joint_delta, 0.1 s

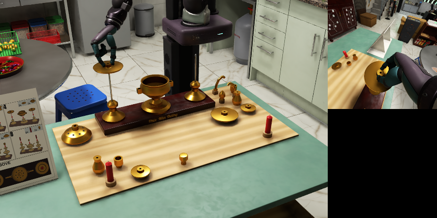R joints 62 34 3 87 7 14 28, 423 -537 269, 44 3 -90, 8 -100 1, 8, tips 15 30 124, 16 62 125, 7 45 62, -10 43 56, -22 41 51. Torso joints 726. Base. Camera 1683 -828 809, -80 32 -50, 39 92 -3

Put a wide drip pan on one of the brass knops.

R504505504505502491497492t502517495i503484495m500500500r500499500l500501500 B500500500
